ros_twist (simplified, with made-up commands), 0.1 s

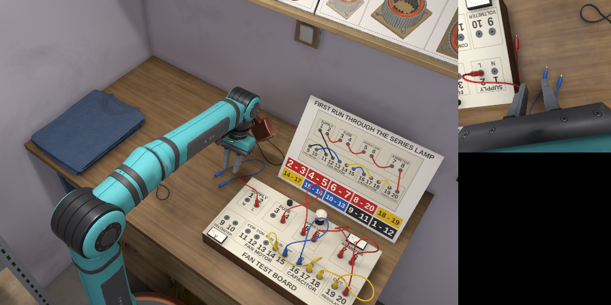R 505 -283 110, -25 13 -96, 46 89 0, 26. Camera -350 -359 1153, 66 6 -75, 9 -100 -1

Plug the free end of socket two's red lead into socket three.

twist: {linear: {x: -0.025, y: 0.016, z: 0.002}, angular: {x: 0.05, y: 0.11, z: -0.06}}
gripper: {position: 0.026}
